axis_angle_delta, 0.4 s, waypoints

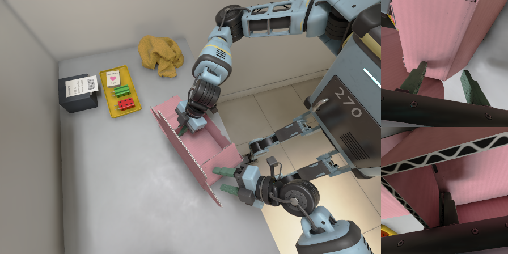R 545 -209 18, 43 11 -90, -26 97 0, 2. L 487 10 94, 56 -49 -66, -19 70 -68, 62. Base. Camera 629 43 646, -18 -38 -91, -94 34 5

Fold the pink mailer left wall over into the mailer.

right position: -0.1 0.2 -1.2; rotation: 0.68 0.64 0.36 0.6; gripper: 0.0
left position: 0.7 -2.6 -1.6; rotation: 0.99 0.08 0.14 16.0; gripper: 6.6
base: 0.0 0.1 0.0
